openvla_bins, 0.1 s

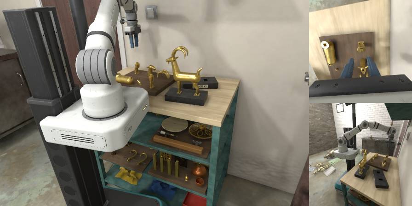R -129 -372 1357, 6 89 46, 53 -41 74, 35. Base. Camera 497, -6 -89 -46

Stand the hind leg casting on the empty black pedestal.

129 137 133 128 128 128 80 128 128 128
